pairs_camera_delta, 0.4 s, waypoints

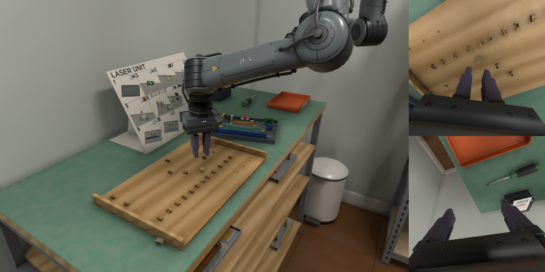R 387 -382 1453, -36 65 67, -65 34 -68, 94. L -11 46 885, 0 90 43, -93 15 -32, 23. Base. Camera 499, 0 -90 -44

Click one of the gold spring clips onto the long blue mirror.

R: position x=+1 y=+1 z=+0 | L: position x=+2 y=+2 z=-4 rotation rx=+0.0 ry=-19.6 rz=-9.6 grip=+3 | base forward=+0 left=+0 turn_left=+0.0
